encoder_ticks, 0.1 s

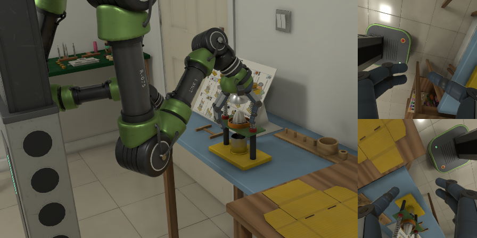R joints -26 -3 133 -28 -98 -145, 420 -112 266, 0 1 -100, -93 36 0, 70, tips 0 -44 145, 12 43 147, -12 43 147. L joints -27 -33 130 -24 -64 -142, 303 155 122, 0 0 -100, 99 13 0, 34, tips 0 27 130, 12 -25 131, -12 -25 131. Torso joints 677. Base. Camera -228 -1056 732, 41 83 -37, 88 -47 -7
1755,2008,3558,1730,929,402,70,0,-44,145,12,43,147,-12,43,147,1744,1668,3524,1776,1325,437,34,0,27,130,12,-25,131,-12,-25,131,677,0,0,2048

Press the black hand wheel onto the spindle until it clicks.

1798,1909,3609,1730,976,420,70,0,-44,145,12,43,147,-12,44,147,1744,1668,3524,1776,1325,438,34,0,26,130,12,-25,130,-12,-25,131,677,0,0,2048
